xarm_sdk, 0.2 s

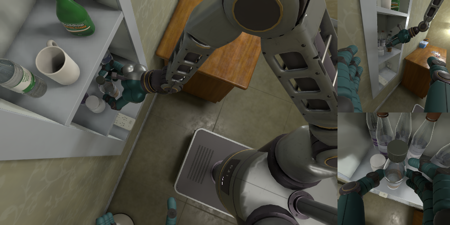R 793 -145 1066, 77 22 -60, 30 -95 4, 55, tips 0 -41 231, 37 54 234, 0 42 239, -37 54 234. L 461 240 1198, 60 -80 -8, -79 -61 10, 202, tips 0 120 232, 37 -117 234, 0 -117 234, -37 -117 234. Camera 442 12 1978, 7 -17 -98, -92 -38 0
right.set_servo_cartesian([792.5, -145.0, 1065.6, 176.0, -52.8, 20.9])
right.set_gripper_position(232)
right.move_thumb(0.0, -41.3, 231.3)
right.move_index(36.8, 53.6, 234.5)
right.move_middle(0.0, 42.0, 239.1)
right.move_ring(-36.8, 53.6, 234.5)
left.set_servo_cartesian([461.0, 240.0, 1198.2, 130.6, -82.7, -3.4])
left.set_gripper_position(850)
left.move_thumb(0.0, 119.6, 231.8)
left.move_index(36.8, -116.9, 234.5)
left.move_middle(0.0, -116.9, 234.5)
left.move_ring(-36.8, -116.9, 234.5)

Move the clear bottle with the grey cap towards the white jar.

right.set_servo_cartesian([793.0, -145.2, 1065.5, 176.0, -52.7, 20.9])
right.set_gripper_position(323)
right.move_thumb(0.0, -54.2, 231.3)
right.move_index(36.9, 54.0, 234.5)
right.move_middle(0.0, 50.4, 239.1)
right.move_ring(-36.9, 54.0, 234.5)
left.set_servo_cartesian([461.1, 240.0, 1198.1, 131.0, -82.8, -3.8])
